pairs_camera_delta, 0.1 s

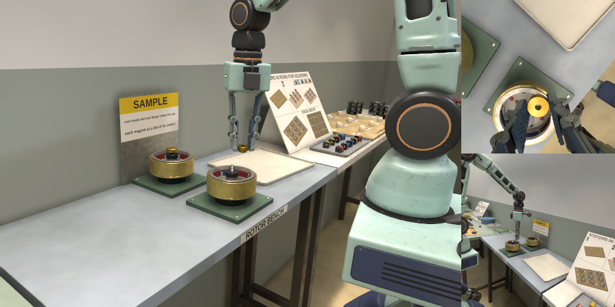R 29 -29 832, -4 95 30, 97 -3 24, 28. Base. Camera 358, 4 -96 -29

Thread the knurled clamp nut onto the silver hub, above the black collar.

position x=-18 y=+7 z=-34 rotation rx=-0.2 ry=-9.3 rz=-3.0 grip=-10 | base forward=+0 left=+0 turn_left=+0.0
